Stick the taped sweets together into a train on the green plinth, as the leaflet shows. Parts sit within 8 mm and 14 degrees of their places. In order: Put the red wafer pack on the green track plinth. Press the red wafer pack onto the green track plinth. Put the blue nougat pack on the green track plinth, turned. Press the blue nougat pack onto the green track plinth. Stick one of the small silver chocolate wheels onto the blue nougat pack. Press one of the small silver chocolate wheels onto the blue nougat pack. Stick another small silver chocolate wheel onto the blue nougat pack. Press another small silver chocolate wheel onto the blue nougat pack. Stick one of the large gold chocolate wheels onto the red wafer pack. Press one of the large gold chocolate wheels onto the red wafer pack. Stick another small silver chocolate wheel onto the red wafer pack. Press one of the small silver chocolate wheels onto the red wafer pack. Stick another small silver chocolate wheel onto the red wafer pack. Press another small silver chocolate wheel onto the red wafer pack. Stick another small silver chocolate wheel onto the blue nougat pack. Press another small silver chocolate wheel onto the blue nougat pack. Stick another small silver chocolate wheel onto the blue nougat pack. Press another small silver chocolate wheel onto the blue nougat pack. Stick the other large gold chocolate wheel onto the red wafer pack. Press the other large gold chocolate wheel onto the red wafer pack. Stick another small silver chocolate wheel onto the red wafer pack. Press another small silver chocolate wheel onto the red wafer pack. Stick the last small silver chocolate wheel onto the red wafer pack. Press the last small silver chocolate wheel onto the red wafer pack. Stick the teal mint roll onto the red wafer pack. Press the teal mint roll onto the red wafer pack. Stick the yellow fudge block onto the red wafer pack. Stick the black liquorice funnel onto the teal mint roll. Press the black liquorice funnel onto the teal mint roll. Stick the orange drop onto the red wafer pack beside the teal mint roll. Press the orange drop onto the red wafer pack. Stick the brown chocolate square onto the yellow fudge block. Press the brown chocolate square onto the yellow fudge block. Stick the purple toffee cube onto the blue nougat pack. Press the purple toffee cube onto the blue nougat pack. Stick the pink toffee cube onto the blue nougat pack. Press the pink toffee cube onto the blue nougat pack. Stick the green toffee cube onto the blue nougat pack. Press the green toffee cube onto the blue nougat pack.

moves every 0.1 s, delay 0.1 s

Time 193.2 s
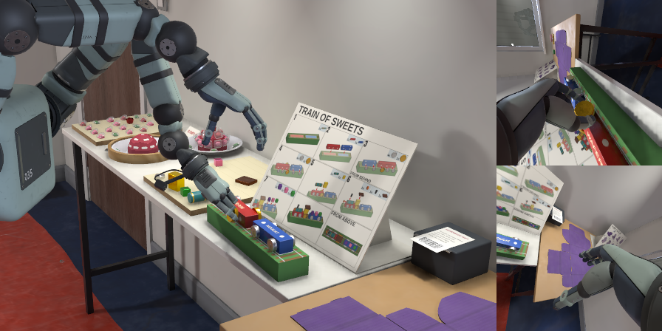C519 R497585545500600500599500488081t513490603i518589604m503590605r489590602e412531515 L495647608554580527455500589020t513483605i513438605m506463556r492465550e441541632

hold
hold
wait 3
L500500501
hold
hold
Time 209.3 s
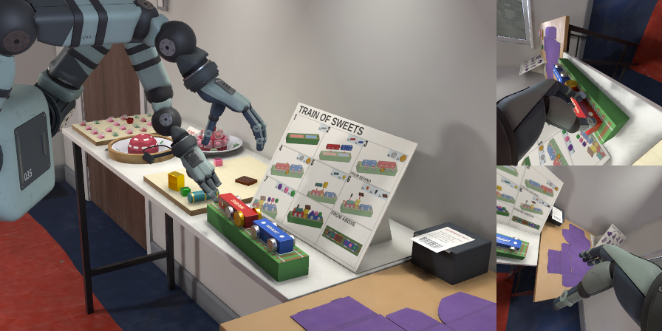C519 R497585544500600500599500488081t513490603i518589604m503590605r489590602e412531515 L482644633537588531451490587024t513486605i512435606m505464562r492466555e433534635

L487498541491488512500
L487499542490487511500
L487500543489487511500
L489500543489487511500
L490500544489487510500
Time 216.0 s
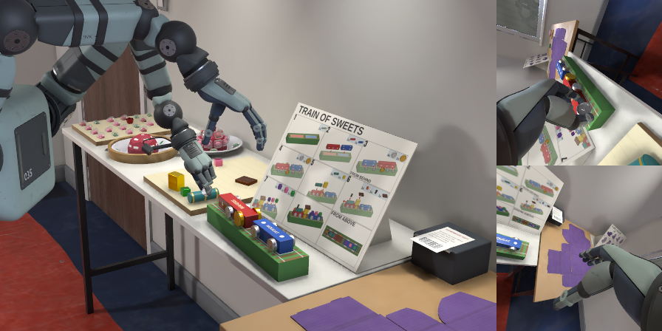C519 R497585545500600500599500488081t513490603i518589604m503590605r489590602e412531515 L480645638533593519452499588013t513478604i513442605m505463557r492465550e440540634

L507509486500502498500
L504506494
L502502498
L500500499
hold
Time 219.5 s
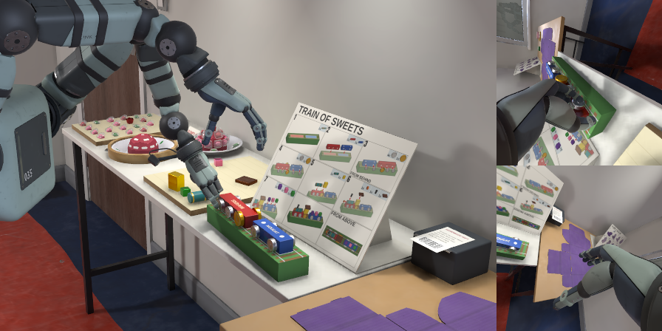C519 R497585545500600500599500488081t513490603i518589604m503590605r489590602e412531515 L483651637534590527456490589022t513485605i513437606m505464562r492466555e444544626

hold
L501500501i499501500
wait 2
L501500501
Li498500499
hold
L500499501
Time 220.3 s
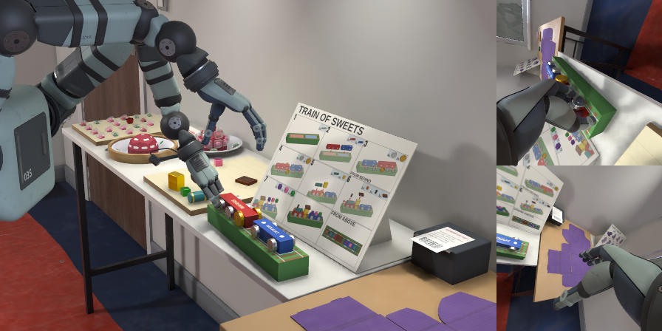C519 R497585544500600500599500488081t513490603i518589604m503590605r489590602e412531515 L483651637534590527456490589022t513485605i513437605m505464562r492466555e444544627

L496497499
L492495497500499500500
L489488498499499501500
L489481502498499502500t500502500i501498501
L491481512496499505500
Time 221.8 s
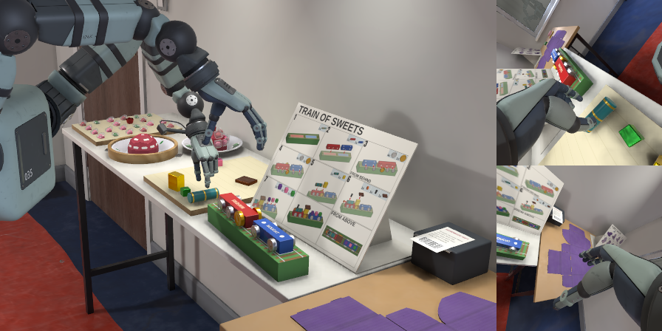C519 R498585545500600500599500488081t513490603i518589604m503590605r489590602e412531515 L476650665501600500452500588025t513486605i513435606m505464562r492466555e441548661

L499504500
L499501499500500500500
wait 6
L499499499
hold
hold
L499504500500499500500
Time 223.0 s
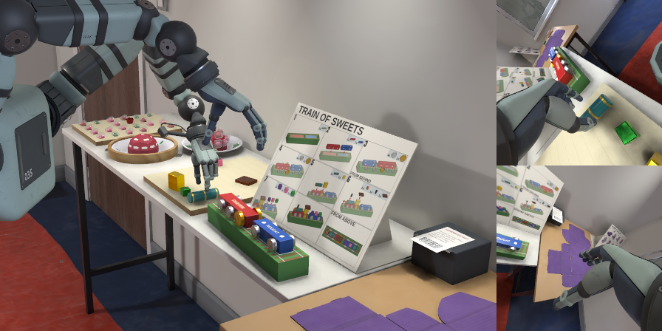C519 R497585545500600500599500488081t513490603i518589604m503590605r489590602e412531515 L476652666500600500452500588025t513486605i513435606m505464562r492466555e442550662

L499510501
L500516501
L500517501t500498500i500503500
L499513500t500494500i500506500
L499506499i500506500
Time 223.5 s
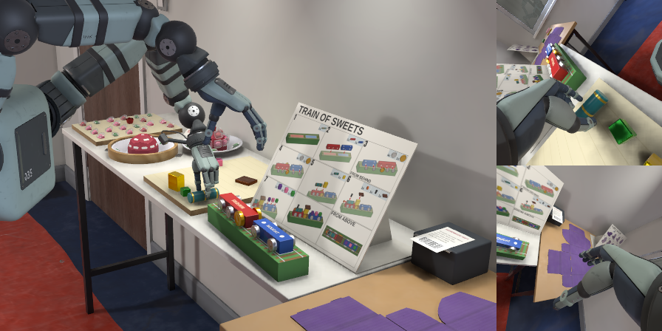C519 R498585545500600500599500488081t513490603i518589604m503590605r489590602e412531515 L476657666500600500452500587024t513486605i513435606m505464562r492466555e444554664

L499501499t500495500i500506500
Lt500496500i500507500
Lt500496500i500507500
Lt500498499i500504499
Lt500494499i501507498m500500499r500500499
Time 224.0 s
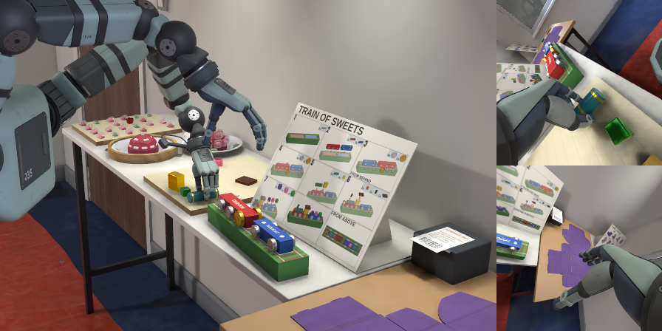C519 R497585545500600500599500488081t513490603i518589604m503590605r489590602e412531515 L476659666500600500452500588015t513481605i513443606m505464562r492466555e445556665

L499498499t501489497i502511496m500500497r500500497
L500490498500498500500t501487497
L500481496500496500500t501486497i502511497m500500497
L502479493500493499500m500500497r500500498
L503482491500489499500i501512497r500500498
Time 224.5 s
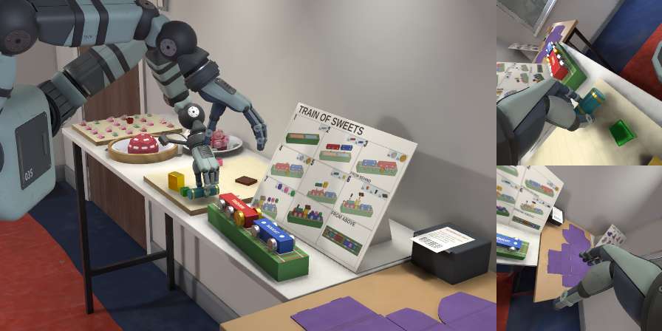C519 R498585545500600500599500488081t513490603i518589604m503590605r489590602e412531515 L476656666500600500449500586014t513480604i513444605m505463559r492466552e444553664

L504485490500484500500t501488497m500500497r500500498e496485484
L506486488500482500500
L506487486500481500500m500500498r500500498
L507487485500480500500m500500498
L507487485501480500500
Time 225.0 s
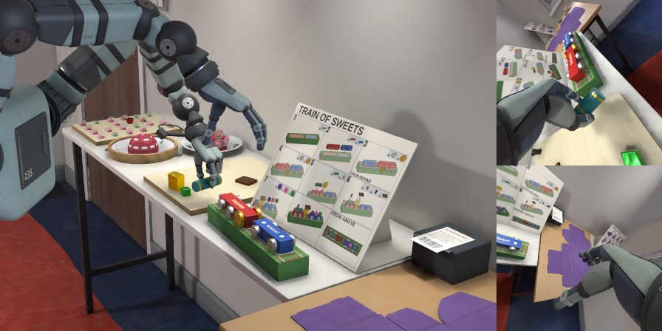C519 R498585545500600500599500488081t513490603i518589604m503590605r489590602e412531515 L479648661500600500428500569013t513479604i512444605m505463555r492466550e440544656

L507488485501480500500m500499498r500499499
L507489484500480499500
L507490484500481499500
L508490484500481500500
L508491483500480500500r500499499
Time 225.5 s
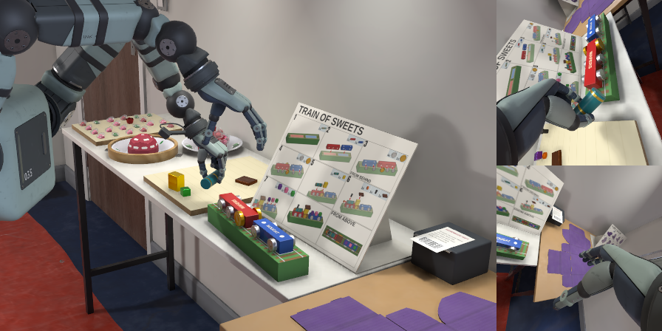C519 R497585545500600500599500488081t513490603i518589604m503590605r489590602e412531515 L483642653500600500408500539014t513479604i512444605m505462553r492465548e437537641

L508492483500480500500
L508492483500480500500
L508493484501480500500
L508494483501480499500e488500465
L508495483500480499500e487497477
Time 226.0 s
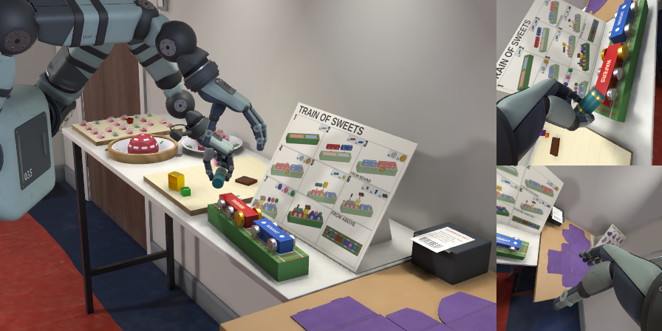C519 R497585545500600500599500488081t513490603i518589604m503590605r489590602e412531515 L488639645500600501400500505014t513479604i512444605m505462553r492464547e433535620

L508495484500480500500e488497483
L509496484500480500500e491500483
L509497484500481500500e494503484
L508499484500483499500e498504487
L506502486500486499500e502504492
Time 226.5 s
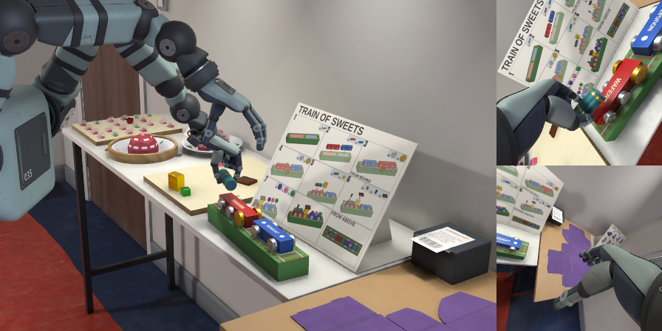C519 R497585545500600500599500488081t513490603i518589604m503590605r489590602e412531515 L493637636500600501404500470014t513479604i512444605m505462553r492464547e427535610

L505506490500491500500e507505498
L503509493500495500500e509506501
L501507496500497500500e508504504
L500504498e506502505
hold
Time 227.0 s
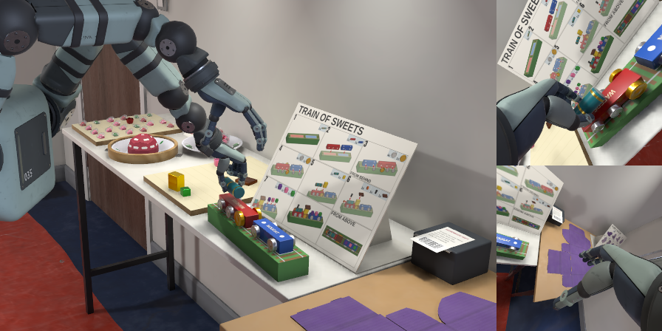C519 R498585544500600500599500488081t513490603i518589604m503590605r489590602e412531515 L496639631500600501410500456014t513479604i512444605m505462553r492464547e429537609

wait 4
L499499501
hold
L499499501
Lt500488497r500499500
hold
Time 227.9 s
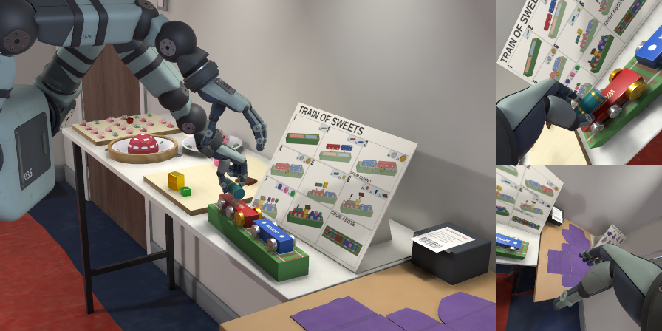C519 R497585544500600500599500488081t513490603i518589604m503590605r489590602e412531515 L496640631500600501410500456014t513479604i512444605m505462553r492464547e430537610

L500500500
L500503500499501500500
L501506501e509503510
L501508501499501500500e510503513
L501507500e509503511
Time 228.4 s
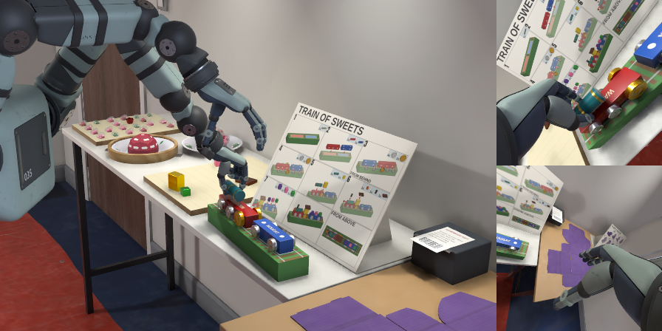C519 R497585544500600500599500488081t513490603i518589604m503590605r489590602e412531515 L496642631500600500410500456014t513479604i512444605m505462553r492464547e431537612

L500505500500501500500e507503508
L499502500t500491498i501510498e505501507
L499501500t500497499i500503499e504501505
Lt500501500i500499500
L499500500
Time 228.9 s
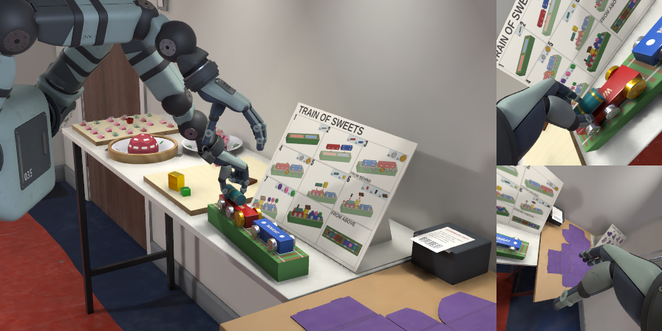C519 R497585544500600500599500488081t513490603i518589604m503590605r489590602e412531515 L497644631500600500410500457015t512480604i512443606m505462553r492464547e434538616

Lt500501500i500499500
Li500499500
Lt500503500i500497500
Lt500506500i500494500m500501503r500501502
L499498500t500505500i500495500m500501506r500501504
L498488500t500502500m500501506r500501504
L497479499m500500505r500501505
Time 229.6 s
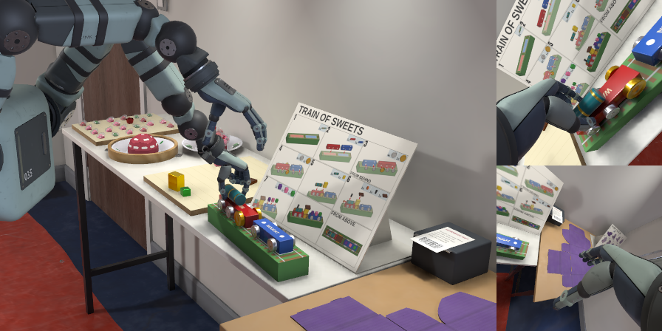C519 R498585544500600500599500488081t513490603i518589604m503590605r489590602e412531515 L497644631500600500410500457023t512486604i512436606m505464557r492465550e434538616

L493480498m500500504r500501504
L488487497r500501504
L485495496m500500502
L484500495e494496501
L489503496e500499505
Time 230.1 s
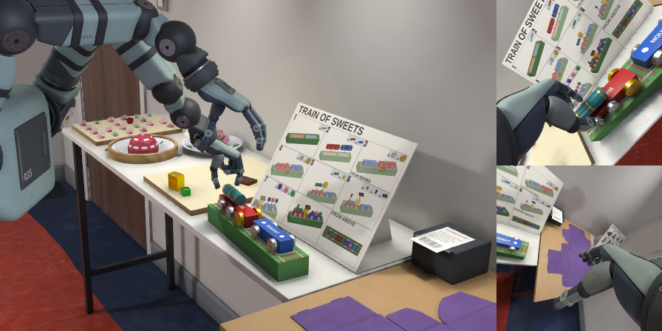C519 R497585544500600500599500488081t513490603i518589604m503590605r489590602e412531515 L492637629500600500409500458023t512485604i512436606m505464562r492466555e427532616

L495503499e504501507
L498504500e506502505
L499503500
hold
Li501501500
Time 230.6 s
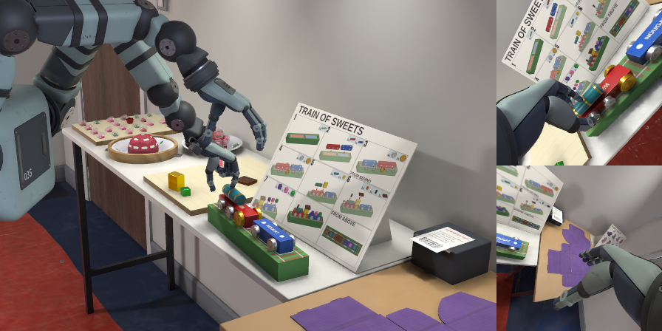C519 R497585544500600500599500488081t513490603i518589604m503590605r489590602e412531515 L490638629501600500409500457023t512485604i512436606m505464562r492466556e427532618

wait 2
L499498499
L498493500
L497485503
L495480507500502500500t501501500i500498500
L491482514500505500500t501505500i500494500
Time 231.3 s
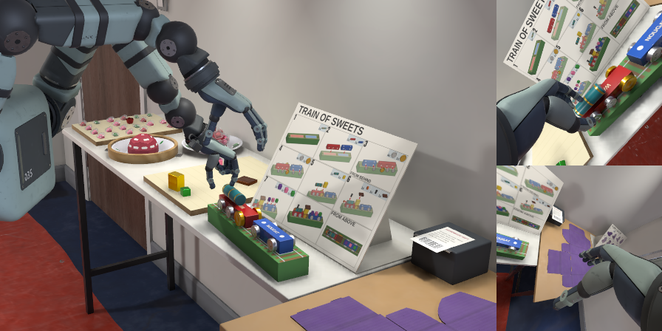C519 R498585544500600500599500488081t513490603i518589604m503590605r489590602e412531515 L490635629500600500409500458023t512485604i513437605m505464562r492466556e425530619

L487489521500509500500t500507500i499492500
L485495525500513500500i500494500
L485498526500516500500i500497500
L484500528500517500500
L483501529500518500500
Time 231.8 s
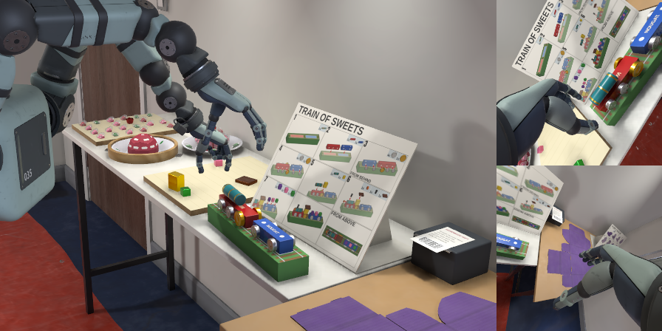C519 R497585544500600500599500488081t513490603i518589604m503590605r489590602e412531515 L484630639500600500403500475033t512492604i513429606m505464562r492466556e418525634

L482502529500519500500
L482503528500519500500e485505545
L482504527500519500500e491505526
L483504528501519500500e496504516
L483505528501519500500e499506516
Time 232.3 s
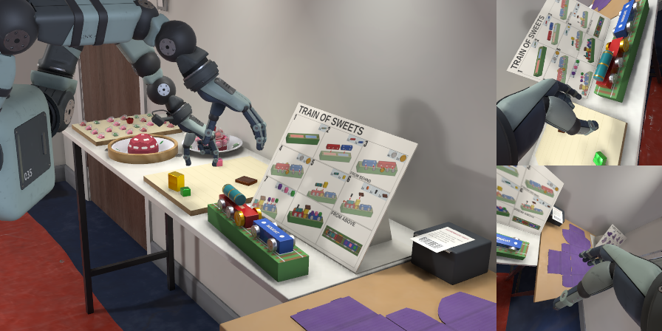C519 R497585545500600500599500488081t513490603i518589604m503590605r489590602e412531515 L475632654500600499400500507033t512492604i513429606m505464562r492466556e411526657

L482506528500519500500e501508519
L482507528500519500500e505509517
L483507527500519500500e511510513
L483508527501519500500e516511511
L483508526501519500500e519513511
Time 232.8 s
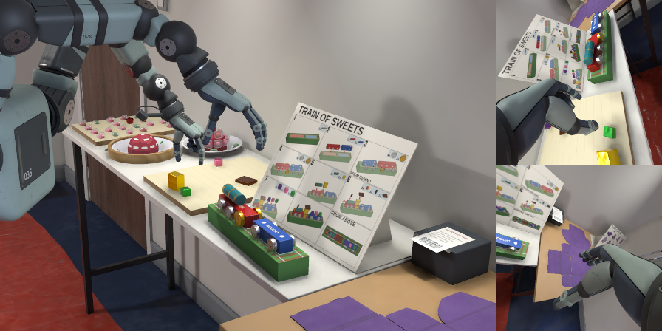C519 R497585545500600500599500488081t513490603i518589604m503590605r489590602e412531515 L466636669500600499408500540033t512492604i513429606m505464562r492466556e412530665

L484509525500518500500e522516511
L484511525500517500500e523519512
L485512523500515500500e520520514
L487513520500513500500e513519517
L490513514500508500500
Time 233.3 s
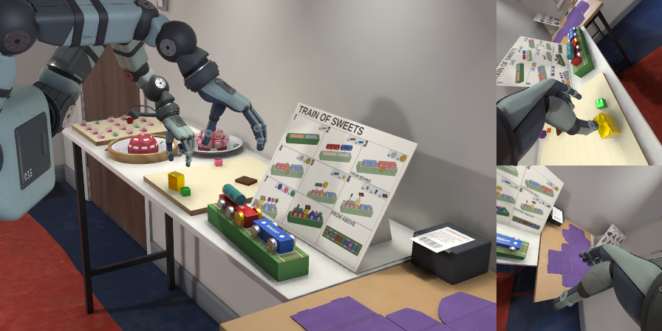C519 R498585545500600500599500488081t513490603i518589604m503590605r489590602e412531515 L458642682500600500425500566033t512492604i513429606m505464562r492466556e422538671

L494512508
L496508504500501500500
hold
L499500500
hold
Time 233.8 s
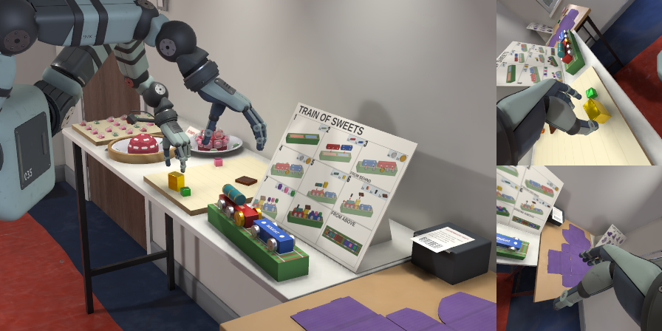C519 R497585545500600500599500488081t513490603i518589604m503590605r489590602e412531515 L456647687500600500431500572033t512492604i513429606m505464562r492466556e423543677

hold
hold
hold
L499499498
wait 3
L499505498
L499511497
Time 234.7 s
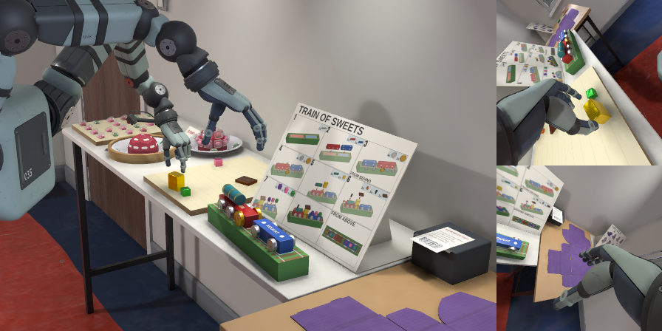C519 R497585545500600500599500488081t513490603i518589604m503590605r489590602e412531515 L456647687500600500431500572033t512492604i513429606m505464562r492466556e424543677

L499516498
L499516499t500498500i500501500
L499512500t500494500i500504500
L499507499
Lt500495500i500504500
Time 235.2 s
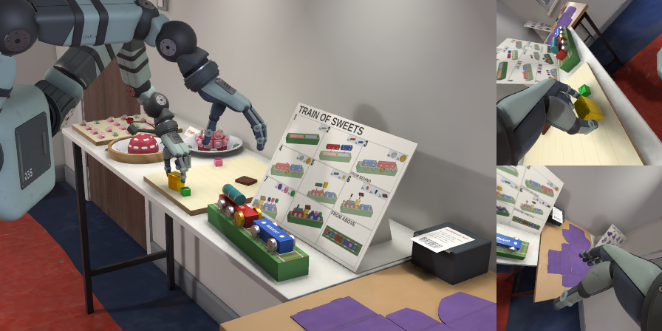C519 R498585545500600500599500488081t513490603i518589604m503590605r489590602e412531515 L456655686500600500430500572029t512489604i513431606m505464562r492466556e426548680

Lt500496500i500505500
Lt500496500i500505500
Lt500496500i500505500
Lt500498500i500503500
L499497499t501494499i501507499m500500499r500500499
L501489496t501489498i501511498m500500497r500500497
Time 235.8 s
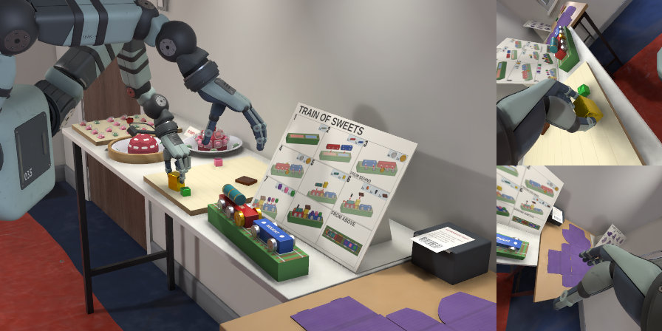C519 R497585545500600500599500488081t513490603i518589604m503590605r489590602e412531515 L456655686500600500431500572023t512486605i513436606m505464562r492466556e426548680

L504479491i501511498
L511473480501502500500t501487498i501513498m500500497
L518471469501503500500m500500497r500500498
L524472461500504500500r500500498
L527475457499505500500m500500497r500500498
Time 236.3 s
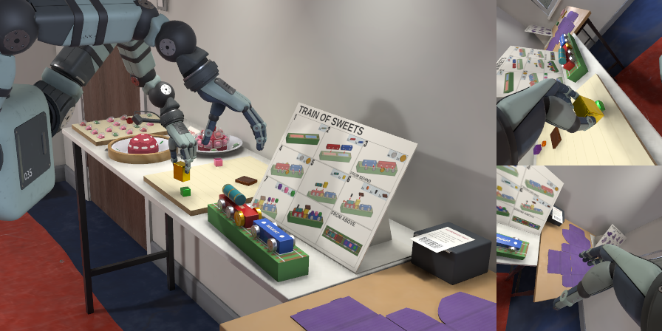C519 R497585545500600500599500488081t513490603i518589604m503590605r489590602e412531515 L462644677500600501433499574022t513485605i513437606m505464558r492466552e426541671

L528477455500506500500
L529479454500506500500t500488498m500500497r500500498
L529481453500506500500
L529483452500506500500
L530484452500506500500m500499499r500499498
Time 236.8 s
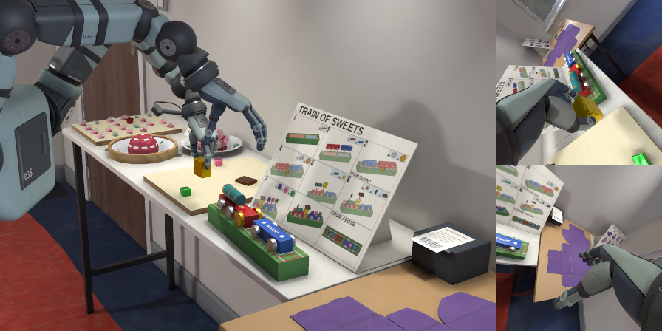C519 R497585545500600500599500488081t513490603i518589604m503590605r489590602e412531515 L477633654500600501441499581022t512485605i513437606m505463554r492466549e428534655

L530486453500506500500
L530489452499506500500
L529491452499506500500
L530495452500506499500r499499499
L529499453500506499500
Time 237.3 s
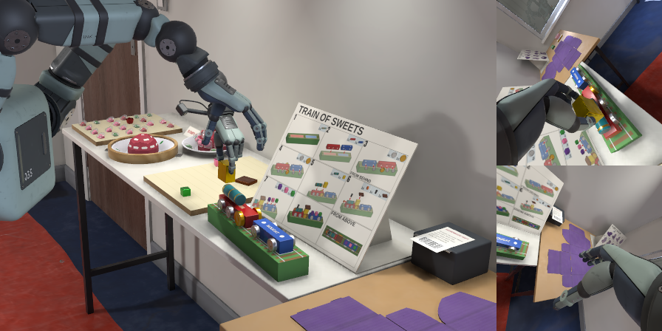C519 R498585545500600500599500488081t513490603i518589604m503590605r489590602e412531515 L494627629499600500450499587022t512485605i513437606m505463553r492465548e434535642

L525508459500505499500
L519515468499503500500
L511518481
L505516492500501499500
L501510498
